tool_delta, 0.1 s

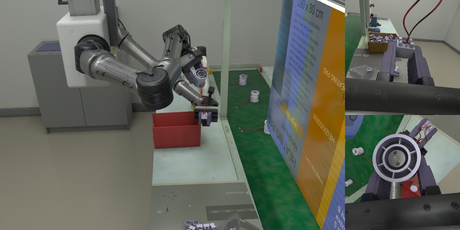R 77 510 1269, 46 88 -13, -71 27 -65, 41. L 101 664 1209, -18 -21 -96, -98 2 18, 21. Base. Camera 1712, -2 47 88, 100 4 0

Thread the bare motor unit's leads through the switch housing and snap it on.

R500500500500500500490 L503500499500500500479 B500500500
